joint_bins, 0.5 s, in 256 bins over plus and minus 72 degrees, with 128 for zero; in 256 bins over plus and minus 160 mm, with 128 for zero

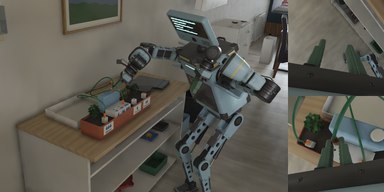R joints 130 2 -94 62 63 -88 85, 693 -37 243, 58 -27 -77, -42 -91 0, 12. L joints 150 74 -84 121 -72 96 -153, 419 332 338, 34 -16 -93, -39 -92 1, 43. Torso joints 389. Base. Camera 1331 1457 905, -45 -80 -40, -88 47 5

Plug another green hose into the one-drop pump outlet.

116 124 123 126 118 136 134 0 128 128 128 128 128 128 128 99 128 128 128 128
